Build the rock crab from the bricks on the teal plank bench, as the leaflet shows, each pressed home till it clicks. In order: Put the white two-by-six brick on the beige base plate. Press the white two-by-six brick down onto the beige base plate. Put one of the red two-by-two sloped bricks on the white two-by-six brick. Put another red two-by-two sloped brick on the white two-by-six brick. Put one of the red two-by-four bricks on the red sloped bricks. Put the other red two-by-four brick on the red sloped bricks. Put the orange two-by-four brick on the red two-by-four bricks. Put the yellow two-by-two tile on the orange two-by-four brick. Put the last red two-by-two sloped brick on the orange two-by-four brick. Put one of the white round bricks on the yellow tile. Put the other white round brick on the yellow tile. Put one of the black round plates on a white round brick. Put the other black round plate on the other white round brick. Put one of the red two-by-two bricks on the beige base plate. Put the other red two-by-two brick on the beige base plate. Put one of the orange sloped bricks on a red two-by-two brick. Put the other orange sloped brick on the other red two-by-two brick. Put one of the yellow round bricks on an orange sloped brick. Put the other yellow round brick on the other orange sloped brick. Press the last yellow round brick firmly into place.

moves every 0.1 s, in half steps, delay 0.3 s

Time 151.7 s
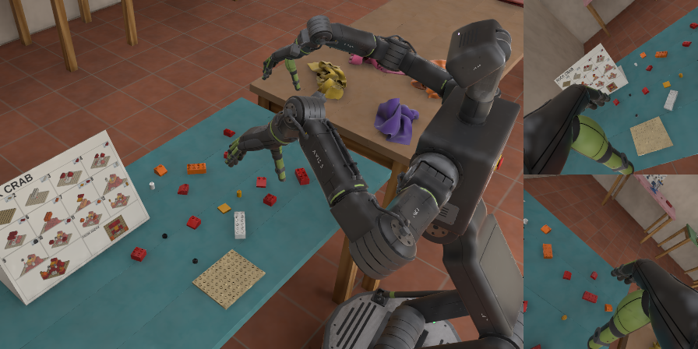C541 R524710607501600499416501554096t515488623i521606624m504606625r487607622l472604602e611691620 L507689477500600500584500446096t515512623i521394624m504394625r487393622l472396602e560666399

R504458500e500460500 L503458501e498460501
R504458500e500460500 L503458501e498458501
R503464501e500464500 L504462500e497464499
R503474501e500470500 L504472500e496474497
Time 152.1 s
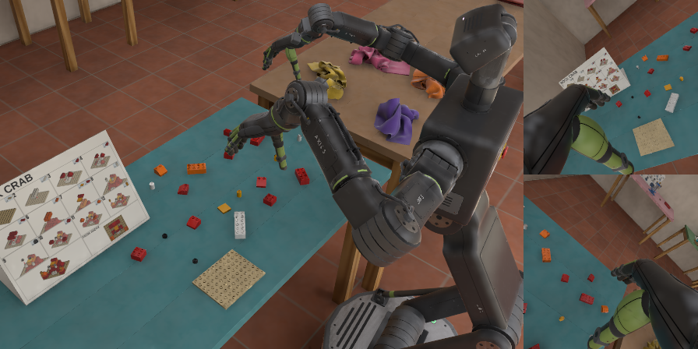C541 R524701607501600499416501554096t515488623i521606624m504606625r487607622l472604602e611682620 L507680477500600500584500446096t515512623i521394624m504394625r487393622l472396602e560657399

R503486501 L503486501
hold
hold
hold
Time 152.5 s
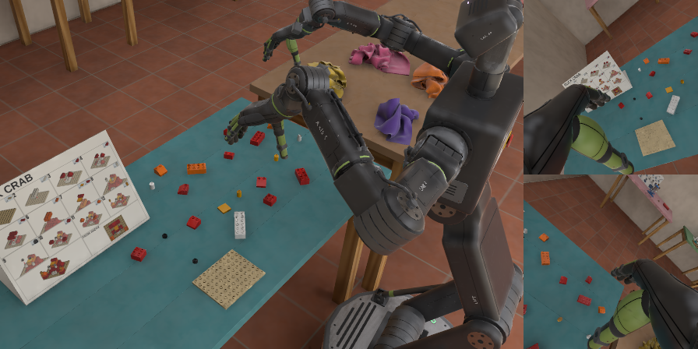C541 R524695607501600500416501554096t515488623i521606624m504606625r487607622l472604602e612674620 L507673477500600500584500446096t515512623i521394624m504394625r487393622l472396602e559650399

R504494500
hold
hold
Ri501500500r500487501l500497502
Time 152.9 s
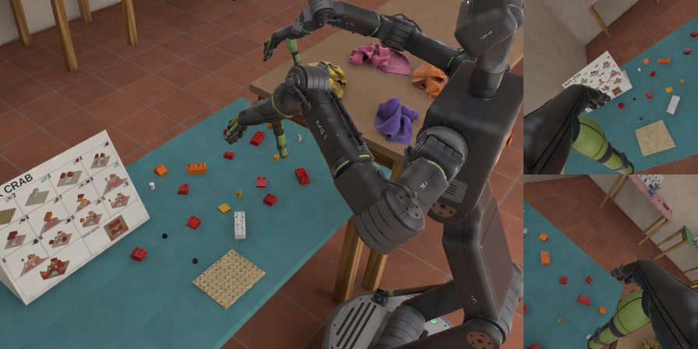C541 R524695607501600499416501554096t515488623i521606624m504606625r487607622l472604602e612674620 L507673477500600500584500446096t515512623i521394624m504394625r487393622l472396602e559649399

Ri502500500m501500500r500460494l502476507
Rm502500500r502439468l506444494
Ri502500500m502500500r503449451l507439465
Rr502476453l504462454
Rr501495474l501490464
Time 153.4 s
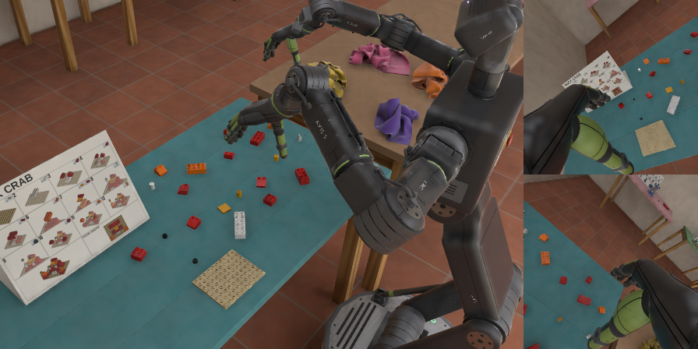C541 R524695607501600499416501554096t515488623i522605624m504606625r487578620l473589608e612674620 L507673477500600500584500446096t515512623i521394624m504394625r487393622l472396602e559649399

Rl500501488
Rt500502501i500497501m500498500r500500497l501501495
R508508494500504500500t500512501i500485501m500488500
R515520485500512500500
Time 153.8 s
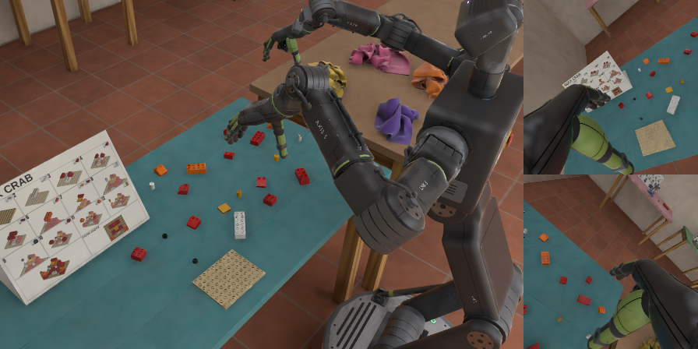C541 R524694607501600500416501554096t515488623i524605624m506606625r490540568l478538563e612674620 L507673477500600500584500446096t515512623i521394624m504394625r487393622l472396602e559649399

R526540473500526500500t500513501i500489500m500488500
R537558458500540500500t500512500i500490500m500488500
R542572447498554501500t500513500i500489500m500488500e484522486
R546582440498564501500t500511500i500489500m500488500e474498480 L504498500
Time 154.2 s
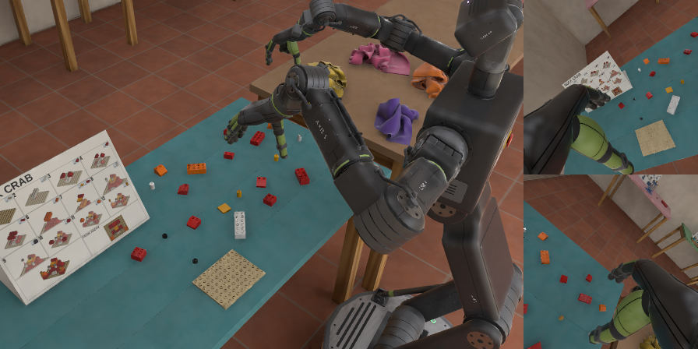C541 R526698604501600500420501560079t515499624i524591626m506595625r490540566l479539560e612676620 L507673477500600500584500446096t515512623i521394624m504394625r487393622l472396602e559649399

R544576446500566500500i500498500m500497500l500500499e467484475
R538564456502560499500t500499500i500498500m500499500e465488471
R535560459500560500500t500502500i500499500m500497500e462492466
R536562457499564498500t501515498i499490499m500490498r500500499l500500499e458496459
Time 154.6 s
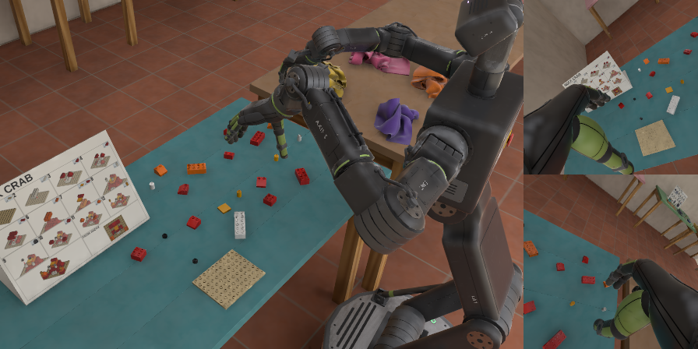C541 R533712594500600499446501584055t515512624i524580626m506583625r490540566l479539560e609679618 L507673477500600500584500446096t515512623i521394624m504394625r487393622l472396602e559649399

R539566453499568498500t500501500i500499500m500499500e455494451
R541572449500572500500t500499500m501500500r500500501l500500501e455498447
R543572448500576500500m500502501r500500501e459500447
R545572447499578498500e464498449
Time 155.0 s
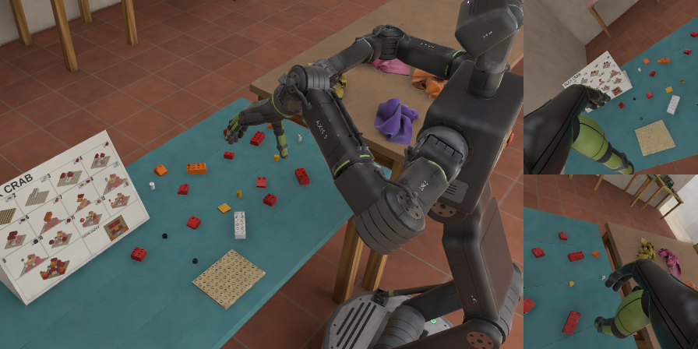C541 R541727584500600500490500599045t515517624i524577626m506578625r490540566l478539559e601677611 L507673477500600500584500446096t515512623i521394624m504394625r487393622l472396602e559649399

R545574447498578501500l501500500e467500449
R544578446498578501500e474510455
R547582442498578501500e483548464
R550586440498576501500e501586479
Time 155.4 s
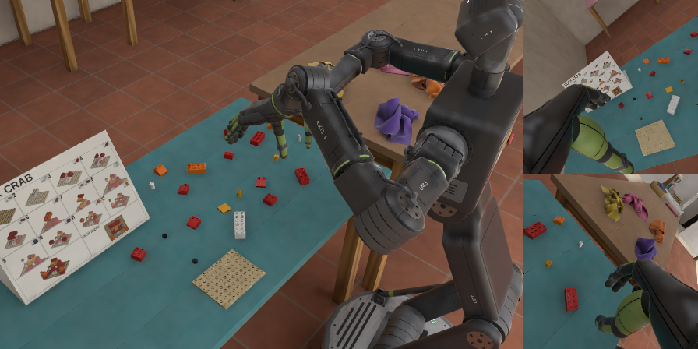C541 R550743572500600500545500589047t515516624i524578626m506577625r490540566l478539560e592677600 L507673477500600500584500446096t515512623i521394624m504394625r487393622l472396602e559649399

R549584443497568499500e514596488
R543574448497558499500e519584488
R535558459500542500500e514560488
R524540472500524500500e508536489
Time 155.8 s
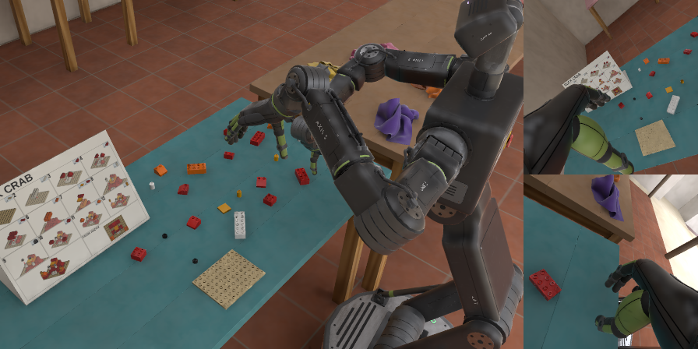C541 R561764558500600500590500544047t515516624i524578626m506577625r490540566l479539560e590692592 L507673477500600500584500446096t515512623i521394624m504394625r487393622l472396602e560649399

R514520484498512501500e504520495
hold
hold
hold
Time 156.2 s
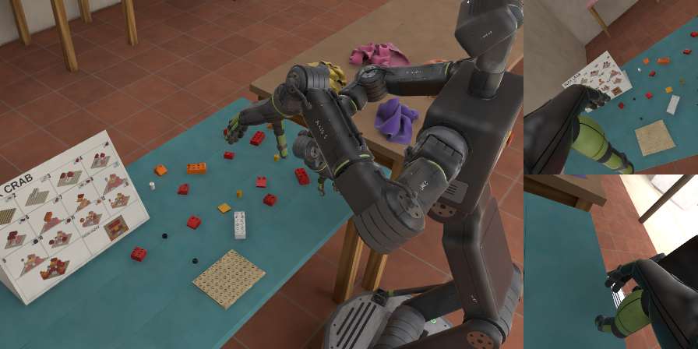C541 R567776550501600500598499518047t515516624i524578626m506577625r490540566l479539560e592701590 L507673477500600500584500446096t515512623i521394624m504394625r487393622l472396602e560649399

hold
hold
R503498501
R505498502
hold
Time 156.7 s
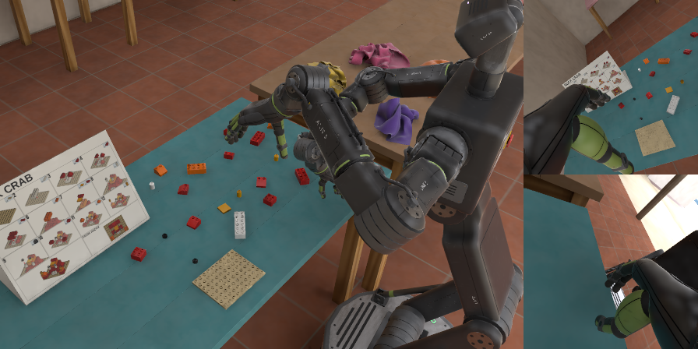C541 R568776550500600500599500517047t515516624i524578626m506577625r490540566l479539560e592701590 L507673477500600500584500446096t515512623i521394624m504394625r487393622l472396602e560649399

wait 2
B501501500
B504506499
B508514497
B514523495
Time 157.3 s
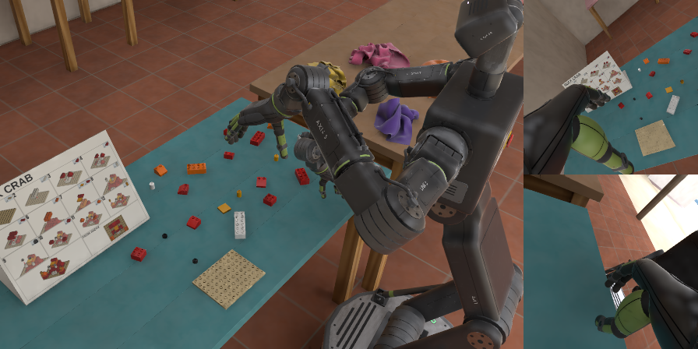C541 R568776550500600500599500517047t515516624i524578626m506577625r490540566l479539560e592701591 L507673477500600500584500446096t515512623i521394624m504394625r487393622l472396602e560649399

B519531493
B524538491
B528544490
B531549489
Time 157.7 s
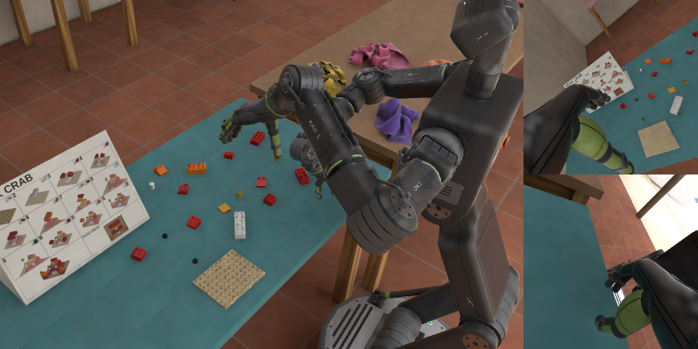C541 R563776548500600499599500516047t515516624i524578626m506577625r490540566l479539560e587701588 L502673476500600499584500445096t515512623i521394624m504394625r487393622l472396602e553649397

B533552488
B534554488
B534554488
B534554488
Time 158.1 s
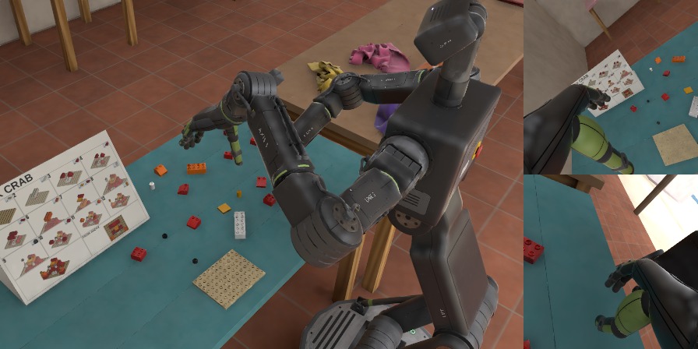C541 R541776539500600500599500513047t515516624i524578626m506577625r490540566l479539560e564701578 L477673469500600500582500443096t515512623i521394624m504394625r487393622l472396602e522649388

B532551488
B530547489
B527542490
B523537492
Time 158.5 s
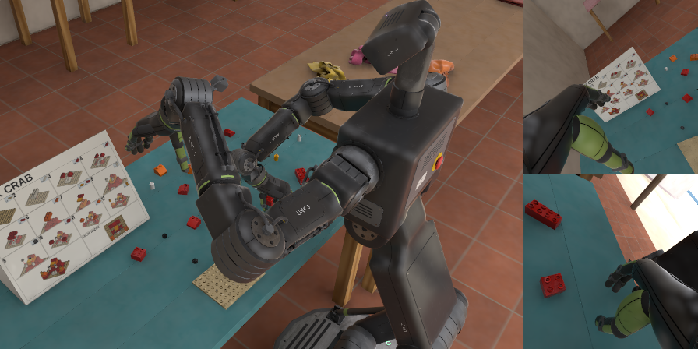C541 R519776532500600500600500510047t515516624i524578626m506577625r490540566l479539560e547701571 L453674464500600500580500440096t515512623i521394624m504394625r487393622l472396602e500649382

B518529494
B513521495
R505496502 B507512497
hold
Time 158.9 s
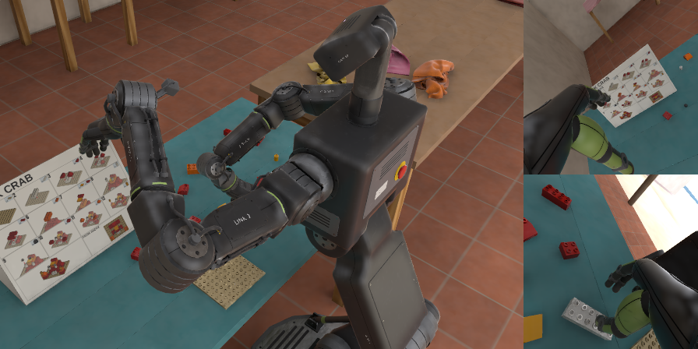C541 R500776526500600500600500507047t515516624i524578626m506577625r490540566l479539560e529701565 L431674460500600500578500437096t515512623i521394624m504394625r487393622l472396602e476648377

hold
hold
hold
hold
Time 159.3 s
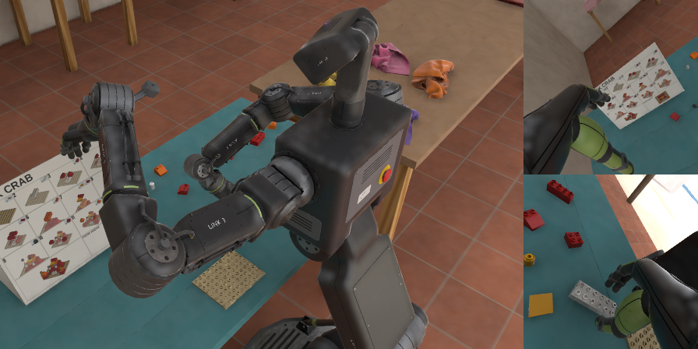C541 R493776524500600500600500506047t515516624i524578626m506577625r490540566l479539560e523701563 L424674459500600500577500437096t515512623i521394624m504394625r487393622l472396602e468648375

hold
hold
hold
hold
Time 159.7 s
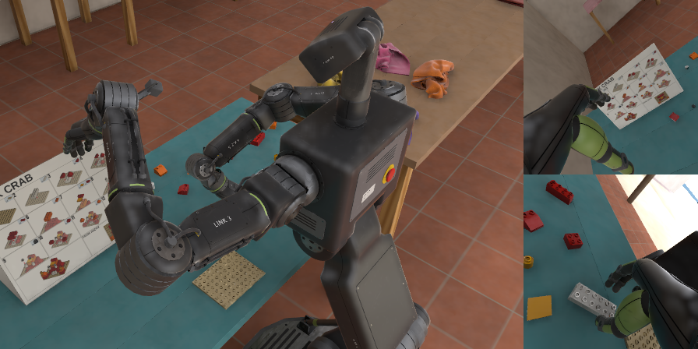C541 R494776525500600500600500506047t515516624i524578626m506577625r490540566l479539560e523701562 L425673459500600500577500437096t515512623i521394624m504394625r487393622l472396602e468649375

hold
R505510506500498500500
R509524509
R509534509501498502500
